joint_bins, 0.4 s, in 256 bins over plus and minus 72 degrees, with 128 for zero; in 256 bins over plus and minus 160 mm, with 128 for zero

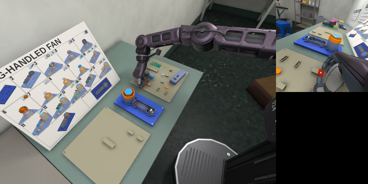R joints 83 16 -125 27 163 -81 -73, 555 -117 0, -42 7 -90, 23 97 -3, 14, tips 14 20 91, 15 57 91, 5 37 58, -9 34 50, -18 34 46. Torso joints 596. Base. Camera 383 332 561, 27 -55 -79, -91 -42 -2

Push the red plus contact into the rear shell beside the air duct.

130 129 128 130 127 129 128 42 128 129 128 128 128 128 128 128 130 128 128 130 129 128 128 128 128 128 128
